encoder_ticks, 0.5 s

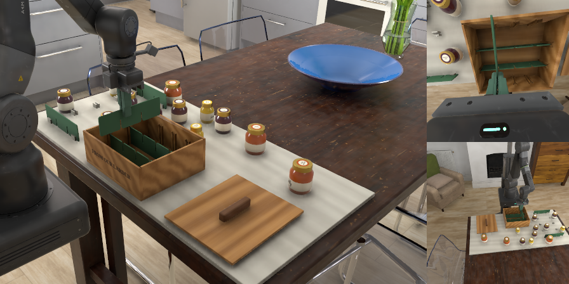R joints -21 23 115 0 42 20, 387 56 160, 0 0 -100, 3 -100 0, 2. Torso joints 447. Base. Camera -188 -888 697, 59 63 -50, 74 -67 2
1808,2306,3357,2048,2529,2272,2,447,0,0,2048

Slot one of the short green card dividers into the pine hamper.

1808,2405,3380,2047,2406,2272,0,447,0,0,2048
